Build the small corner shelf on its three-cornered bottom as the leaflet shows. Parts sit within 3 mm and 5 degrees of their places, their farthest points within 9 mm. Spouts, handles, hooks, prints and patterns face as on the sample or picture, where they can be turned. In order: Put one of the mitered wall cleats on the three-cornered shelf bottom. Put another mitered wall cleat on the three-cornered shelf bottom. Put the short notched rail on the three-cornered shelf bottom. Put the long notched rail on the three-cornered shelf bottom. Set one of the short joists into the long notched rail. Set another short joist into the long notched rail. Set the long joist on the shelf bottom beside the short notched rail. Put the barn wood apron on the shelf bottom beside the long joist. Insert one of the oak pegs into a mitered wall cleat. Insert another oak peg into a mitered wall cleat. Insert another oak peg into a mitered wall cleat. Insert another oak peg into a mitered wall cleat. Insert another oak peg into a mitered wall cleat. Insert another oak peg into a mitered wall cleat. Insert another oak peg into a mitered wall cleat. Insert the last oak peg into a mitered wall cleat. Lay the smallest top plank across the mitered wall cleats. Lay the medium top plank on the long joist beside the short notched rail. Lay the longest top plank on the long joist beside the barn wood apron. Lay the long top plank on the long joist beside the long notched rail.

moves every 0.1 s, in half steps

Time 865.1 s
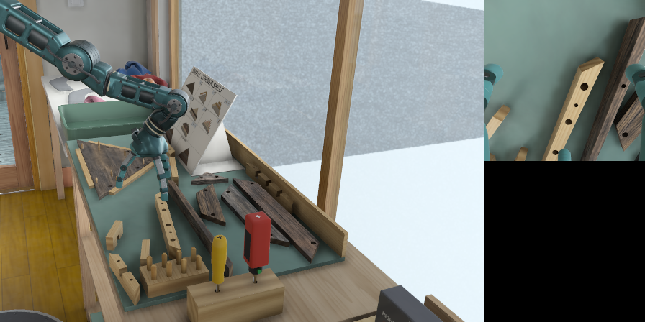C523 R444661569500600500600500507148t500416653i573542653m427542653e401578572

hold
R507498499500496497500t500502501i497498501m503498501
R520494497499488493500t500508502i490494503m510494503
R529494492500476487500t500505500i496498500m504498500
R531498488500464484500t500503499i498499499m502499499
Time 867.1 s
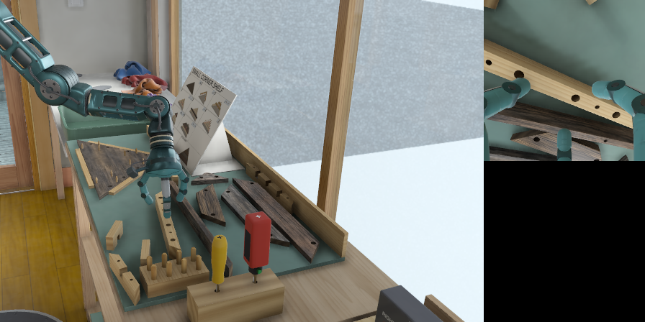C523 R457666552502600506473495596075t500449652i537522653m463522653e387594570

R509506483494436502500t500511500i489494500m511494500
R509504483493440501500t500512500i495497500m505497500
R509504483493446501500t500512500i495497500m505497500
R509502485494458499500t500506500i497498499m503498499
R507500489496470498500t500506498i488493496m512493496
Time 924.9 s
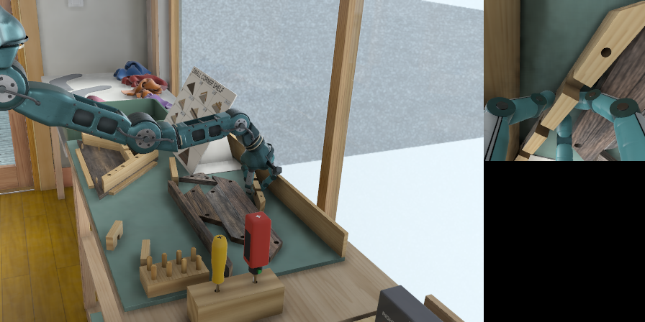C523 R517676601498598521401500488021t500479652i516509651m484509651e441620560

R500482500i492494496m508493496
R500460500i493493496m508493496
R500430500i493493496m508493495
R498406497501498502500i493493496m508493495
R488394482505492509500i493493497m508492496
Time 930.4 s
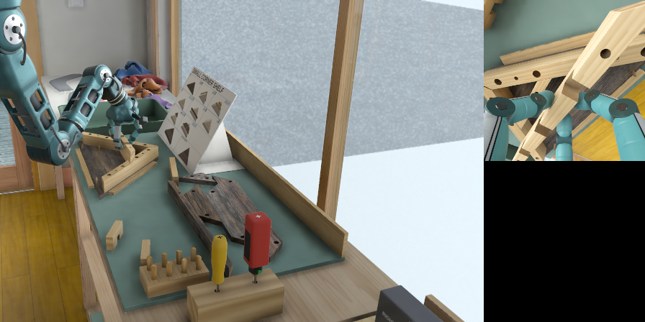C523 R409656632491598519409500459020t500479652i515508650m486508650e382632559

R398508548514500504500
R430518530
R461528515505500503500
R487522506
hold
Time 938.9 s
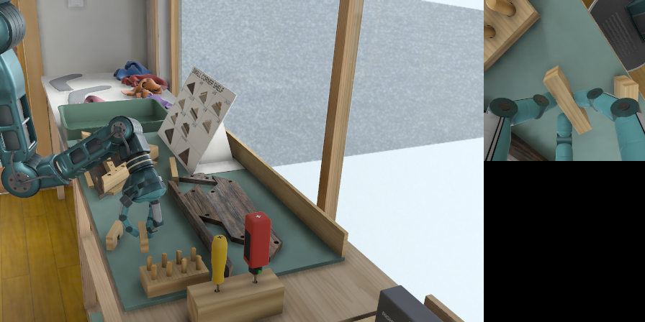C523 R448666521500600499427501568021t500482651i518511652m484509651e376638528

R449492622501446504500
R450488624502444503500
R454486626504444502500
R454486626504444502500i489492494m508497496
R453484627502444503500i489492494m508497496
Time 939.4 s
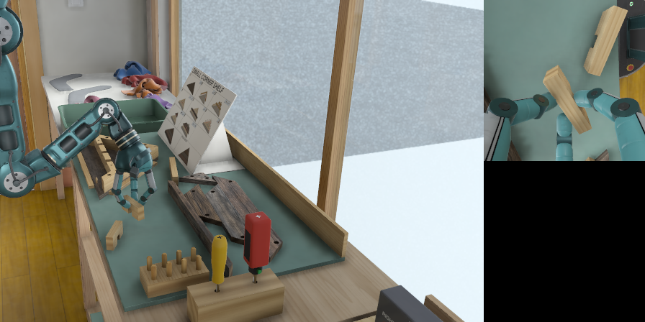C523 R436663553499600499403499526021t500482651i518511652m484509652e370638528

R451484625502444503500i489492494m508497497
R449484625504444502500i489492494m507497497
R449484625504444502500i489492494m507497497
R447486623504444502500i489491494m508497497
R444488623504446502500i489491494m508497497
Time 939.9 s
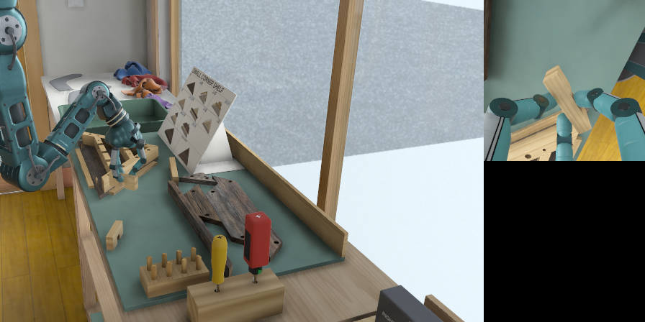C523 R422659584498600499403498477021t500482651i518511652m484509652e376638535

R444490623503446500500i489491494m508497497
R443490624503446500500i489491494m508497497
R443488624503446500500i489491494m508498497
R444484623502448499500i489491494m507498497
R449486612502452499500i489491494m507498497
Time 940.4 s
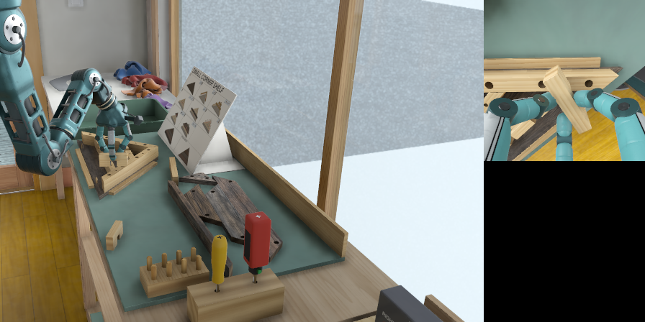C523 R408656615499600499424499435021t500482651i518511652m484509652e378634552

R453492598502458499500i489491494m507498497
R467508567503470500500t501506498i489491494m507498497
R480520539503484500500t501506498i489491494m507498497
R491518515503494500500t501506498i489491494m507498497
Rt501506497i489491494m507498497
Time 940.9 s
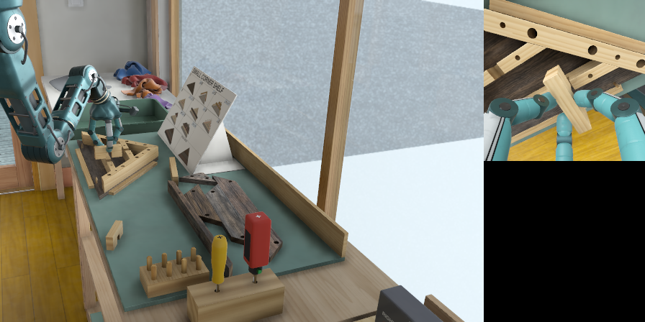C523 R400658631500600499441500419021t500482652i518511652m484509652e377632560

Rt501506497i489491494m507498497
Rt501506497i489491494m507498497
Ri489491494m507498497
R501506502498500501500t501506498i489491494m507498497
R501512502t501506498i489491494m507498497
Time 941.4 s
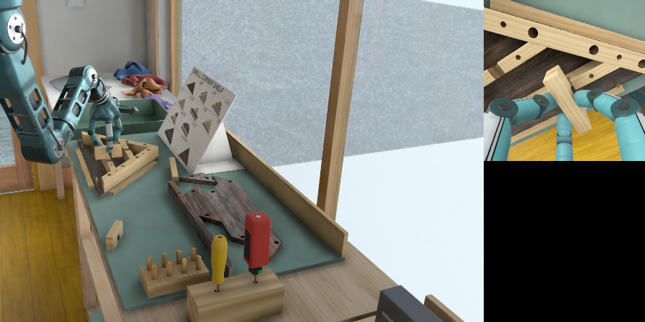C523 R400659631500600499441500419021t500483651i518511652m484509652e377632560

R501518502t501506497i489490493m507499497
R500520500t501506497i489490494m507499497
R502522499t501506497i489490494m507499497
R500520500500498500500t501506498i489490494m507499498
R500514500t501506498i489490494m506499498
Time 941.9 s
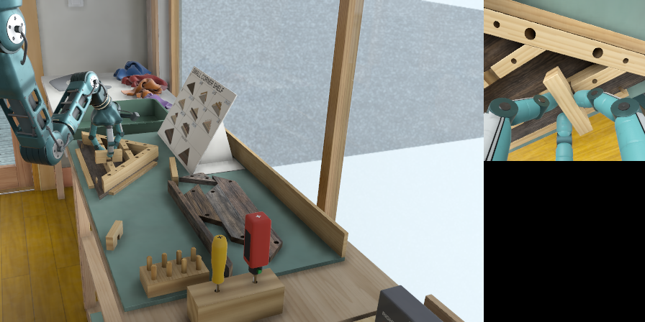C523 R400663631500600499441500419020t500483651i518511652m485509651e377632558

R498508501i488493495m508495496
R498506501
hold
hold
R498506501496500498500
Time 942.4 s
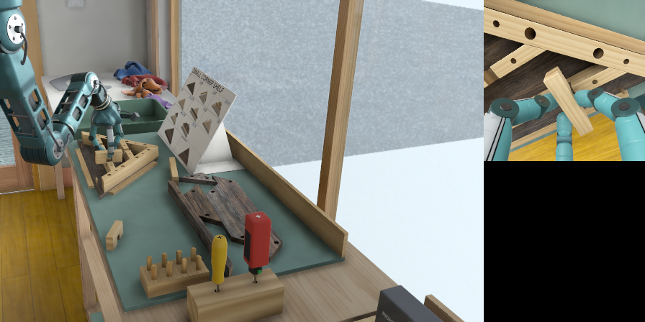C523 R400663631500600499442499419019t500484651i519511652m486508650e377632558

R498508501492502493500
R497510502491502492500
R497512502492500493500
R497516502493500495500
R498520501495500497500
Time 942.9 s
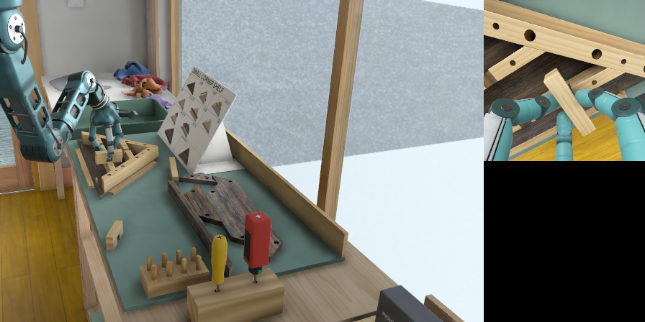C523 R401664631506600494441498420018t500485651i520512653m487507650e376631561

hold
hold
hold
hold
R500504497
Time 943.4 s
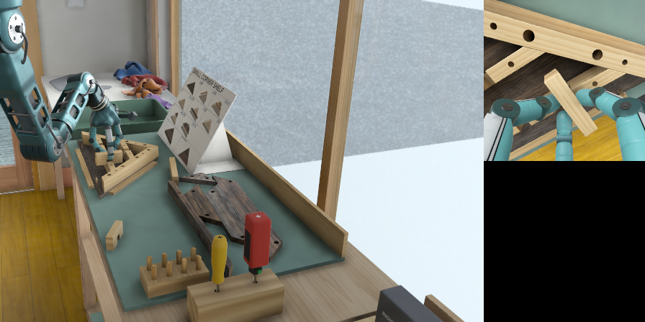C523 R401665631507600493441498420017t500486650i521512653m489507649e376631561

R502500496500500500500i486492494m504498498
Rt500499500i490494496m501500500
Rt500493501i497498498m494503502
Rt500489502i501501499m490506503
Rt500489502i502501499m489506503
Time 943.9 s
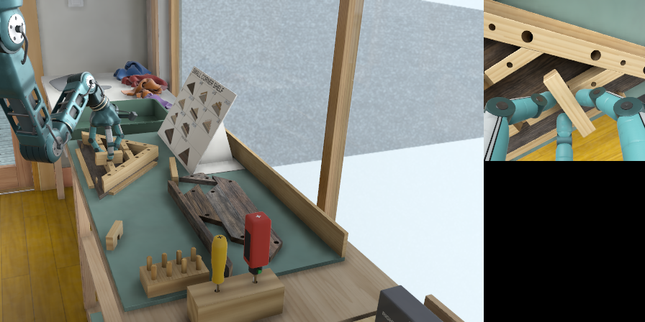C523 R401665631507600493441498420024t500481651i521512652m485509651e376632561

Rt500491502m490506502
Rt500496501m496502501
Rt500499500
R500498500t500501500m501499500
R500490500
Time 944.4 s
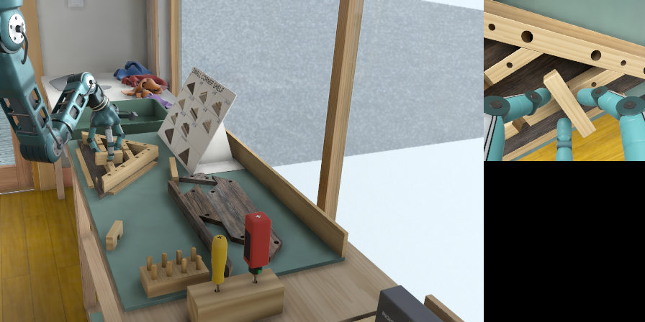C523 R401665631507600493441498420036t500473653i523513652m477513653e376632561

R500482500
R500474500
R500472500t500503500i499499501m503498500
R502478499t500506500i497498501m505497500
R502486499501500502500i496498500
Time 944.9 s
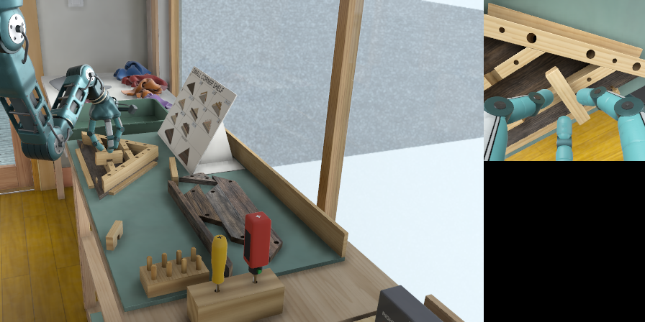C523 R401659631507600493441498420030t500478653i521512653m480511653e377631562

R503492495504500505500t500506500i495497500m505497500
R504494492508500507500t500506500i495497500m505497500
R505498491508500507500t500506500i495497500m505497500
R504502492508500507500t500506500i495497500m505497500
R503506495505500506500t500506500i495497500m505497500
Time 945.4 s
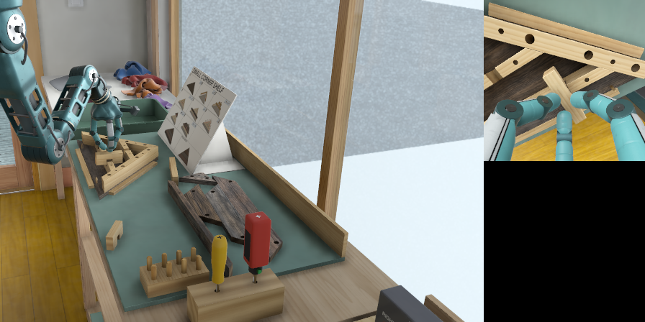C523 R402658629501600499441500419013t500487653i514508653m487507653e378632560

R502508496t500506500i495497500m505497500
R502506499501500502500t500506500i495497500m505497500
R500502500t500506500i495497500m505497500
Ri495497499m506497499
Ri494497499
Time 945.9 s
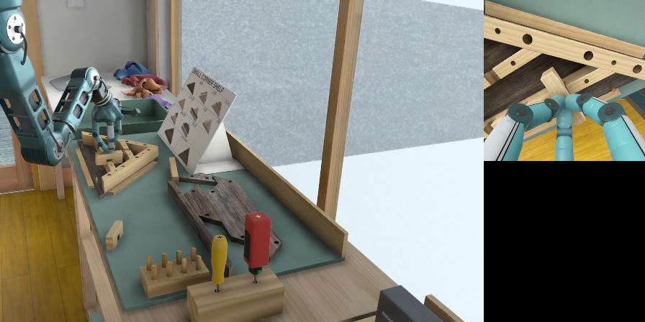C523 R402659629500600500441500419000t500493654i508505653m492504654e378632558

R500500500t500505497i494497497m506496496
R498506501500502500500t500506497i494496497m507496496
R497514502
R496520501500504500500
R496524501t500514493i485491490m516491490
Rt500522486i475486480m526485480
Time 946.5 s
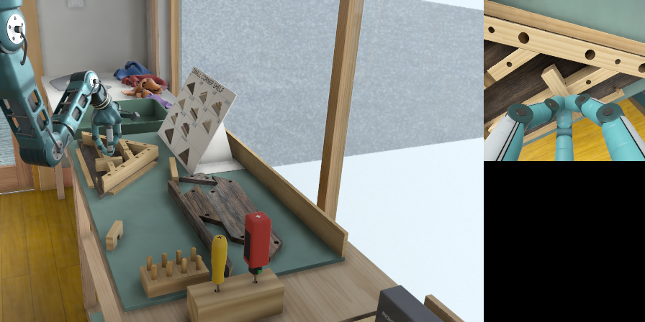C523 R401662629500600500439500421000t500494653i507504653m493504653e377633557

R500504500t500525483i471483475m530483474
Ri472484476m530483475
hold
R500500500
R497506502t500522486i475486480m526485479
R495512504t500515490i483490487m519489486
